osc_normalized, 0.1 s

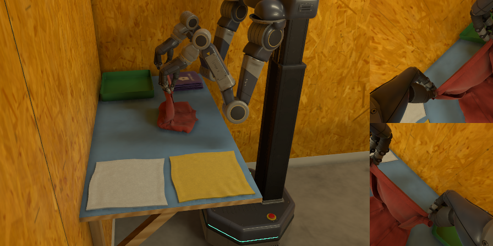R 432 -56 1009, 4 1 -100, 98 17 4, 0, tips 10 46 123, 18 54 126, 2 56 126, -12 48 122, -28 50 109. L 432 162 1009, 4 -1 -100, -98 17 -4, 0, tips 15 -40 126, 21 -53 127, 5 -53 125, -13 -47 122, -27 -49 109. Base. Camera 552 1389 1564, -13 -86 -50, -99 15 -1

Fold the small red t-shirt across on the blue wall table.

[0.069, -0.019, 0.018, -0.012, 0.014, -0.010, 1.00, 0.000, 0.000, 0.000, 0.000, 0.000, 0.000, 0.000, 0.000, 0.000, 0.000, 0.000, 0.000, 0.000, 0.000, 0.000, 0.069, -0.013, 0.017, 0.002, 0.014, 0.007, 1.00, 0.000, 0.000, 0.000, 0.000, 0.000, 0.000, 0.000, 0.000, 0.000, 0.000, 0.000, 0.000, 0.000, 0.000, 0.000, 0.000, 0.000, 0.000]
